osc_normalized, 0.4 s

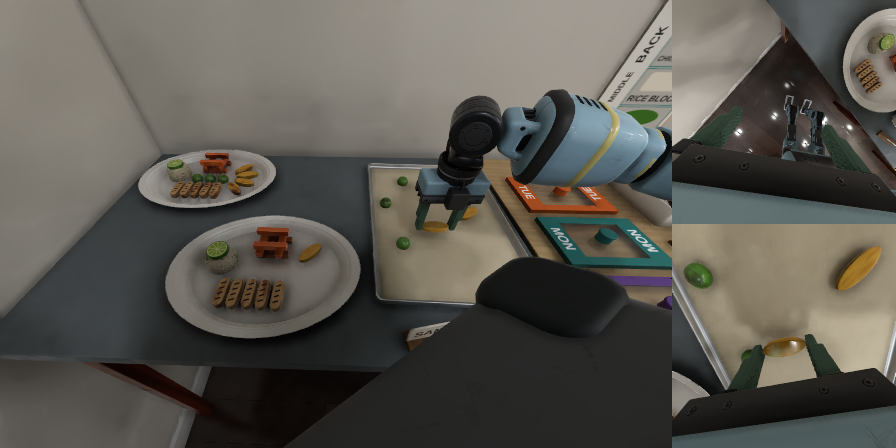R 395 -418 46, 1 0 -100, -53 -85 0, 58. L 373 255 310, -1 0 -100, 0 -100 0, 110. Base. Head -32 45. Camera 185 -43 425, 60 -37 -71, -53 -85 0

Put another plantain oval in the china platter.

[0.111, 0.442, 0.183, 0.000, -0.005, 0.100, -0.03, 0.000, 0.000, 0.000, 0.000, 0.000, 0.000, -1.00, 0.000, 0.000, 0.000, 0.000, 0.000]
